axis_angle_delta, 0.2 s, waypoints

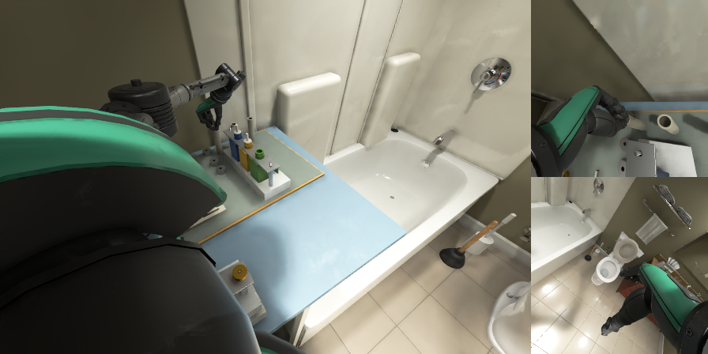R 423 -420 512, 0 0 -100, 100 0 0, 96, tips 15 -12 123, 21 106 124, 4 106 125, -13 107 122, -28 104 102. L 387 754 141, 0 0 -100, 41 -91 0, 0, tips 15 -40 124, 24 -53 126, 6 -54 126, -10 -40 61, -21 -40 56. Base. Head 50 42. Camera 68 64 558, 46 57 -69, 76 -65 -2

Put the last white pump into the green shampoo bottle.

right position: 0.0 0.0 0.0
left position: 0.0 0.0 0.7; thumb: 0.0 -0.6 -0.2; index: -0.1 0.3 -0.1; middle: 0.0 0.3 -0.1; ring: 0.0 -0.1 0.0; little: 0.0 0.0 0.0
base: 0.0 0.0 0.0
head: -0.1 -0.1
